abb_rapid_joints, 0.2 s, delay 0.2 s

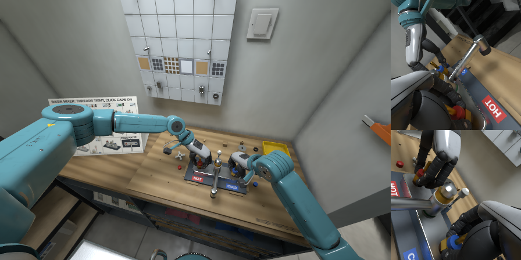R joints 31 18 -37 113 22 -83 15, 469 -73 76, 0 0 -100, 86 50 0, 16, tips 16 31 124, 24 62 125, 6 62 125. L joints 86 35 -102 91 108 -42 -47, 469 79 75, 0 0 -100, -1 100 0, 16, tips 18 -29 124, 25 -60 125, 8 -61 125. Torso joints 316. Base. Camera 146 20 578, 72 18 -67, 24 -97 0
T_ROB_R: MoveAbsJ [30.8,17.9,-37.1,113.1,21.7,-83.2,15.4], vmax, fine, tool0;
T_ROB_R: g_MoveTo 16.0;
T_ROB_R: Set_thumb [16.1,30.7,123.9];
T_ROB_R: Set_index [24.2,61.8,125.1];
T_ROB_R: Set_middle [5.8,61.7,124.9];
T_ROB_L: MoveAbsJ [86.3,35.3,-102.4,91.0,108.4,-42.4,-47.4], vmax, fine, tool0;
T_ROB_L: g_MoveTo 16.3;
T_ROB_L: Set_thumb [17.5,-29.1,123.7];
T_ROB_L: Set_index [24.7,-59.9,124.9];
T_ROB_L: Set_middle [8.3,-60.9,125.4];
Set_torso [316.2];
Set_base [0.0,0.0,0.0];

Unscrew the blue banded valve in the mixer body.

T_ROB_R: MoveAbsJ [34.5,21.4,-37.4,109.2,36.5,-79.1,0.3], vmax, fine, tool0;
T_ROB_R: g_MoveTo 0.9;
T_ROB_R: Set_thumb [18.6,63.7,108.9];
T_ROB_R: Set_index [21.0,46.2,118.5];
T_ROB_R: Set_middle [5.0,45.7,116.9];
T_ROB_L: MoveAbsJ [93.9,37.2,-113.9,101.3,85.8,-28.8,-5.6], vmax, fine, tool0;
T_ROB_L: g_MoveTo 0.6;
T_ROB_L: Set_thumb [18.7,-60.3,110.7];
T_ROB_L: Set_index [21.0,-43.9,118.1];
T_ROB_L: Set_middle [5.4,-42.5,116.1];
